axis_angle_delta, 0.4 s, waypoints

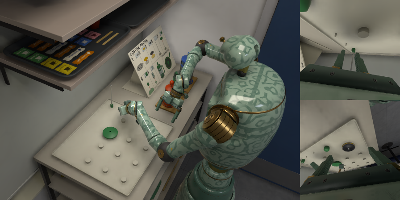R 360 -11 113, 17 47 -87, -95 33 -1, 110. L 609 28 66, 65 -39 -66, 53 84 2, 31. Base. Camera 5 1010 1165, 30 -68 -66, -89 -46 6

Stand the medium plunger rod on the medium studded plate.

left position: 7.7 -2.1 0.2; rotation: -0.39 -0.49 0.78 9.9
base: 0.0 0.0 0.0
